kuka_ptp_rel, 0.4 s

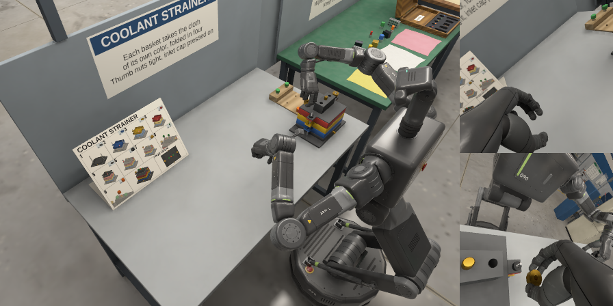R joints 104 27 -86 75 135 -98 -89, 448 -79 212, 5 6 -100, -80 60 0, 19, tips 15 28 124, 24 62 125, 5 64 126, -10 43 56, -22 42 51. L joints 55 76 -33 131 76 -79 42, 398 281 162, -1 -9 -100, -99 17 0, 28, tips 15 -25 124, 24 -68 125, 6 -69 125, -10 -40 66, -22 -39 59. Torso joints 272. Base. Camera -93 1021 1188, 45 -48 -75, -73 -68 0

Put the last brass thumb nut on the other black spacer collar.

R: PTP_REL {A1 -0.10, A2 0.86, A3 -1.07, A4 5.19, A5 1.17, A6 -1.08, A7 -4.91}
R: GRIP(4.6)
L: PTP_REL {A1 0.17, A2 -0.02, A3 0.10, A4 0.01, A5 0.14, A6 -0.17, A7 0.00}
L: GRIP(28.5)
SET_torso({t1 -0.9})
